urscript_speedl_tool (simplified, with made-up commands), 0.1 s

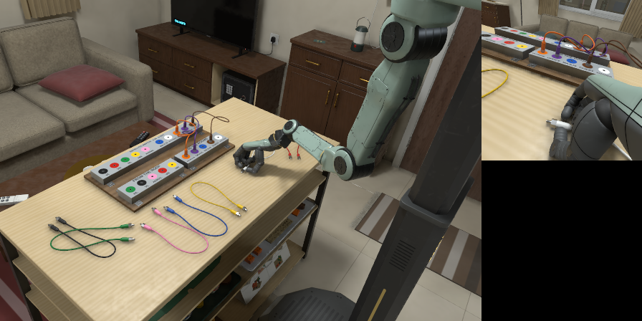R 97 931 1238, -28 91 -32, -81 -5 58, 7, tips 22 38 129, 24 76 130, 8 52 89, -13 48 79. Base. Camera 931, 5 58 81, 100 -9 0

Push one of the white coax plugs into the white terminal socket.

speedl(in_tool([0.000, 0.001, 0.003, 0.00, 0.00, 0.00]), a=5)
rq_move(249)
set_thumb([0.000, 0.030, 0.000])
set_index([-0.001, -0.027, 0.001])
set_middle([0.000, 0.000, 0.000])
set_ring([0.000, 0.000, 0.000])
set_base([0.000, 0.000, 0.00])
